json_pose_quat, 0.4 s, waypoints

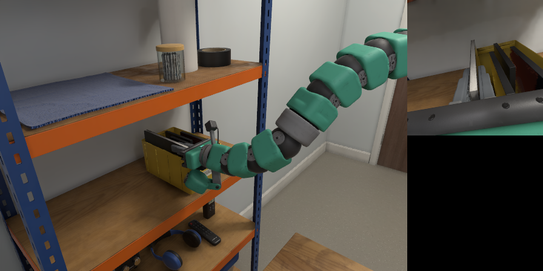R 724 490 145, 99 0 -11, 0 -100 0, 13. Camera 120 1005 537, 63 -66 -41, -73 -68 -4
{"arm": {"position": [0.724, 0.490, 0.145], "rotation": [0.000, 0.744, -0.001, 0.668], "gripper": 0.013}}

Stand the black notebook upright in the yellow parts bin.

{"arm": {"position": [0.724, 0.490, 0.144], "rotation": [0.001, 0.742, -0.002, 0.670], "gripper": 0.028}}
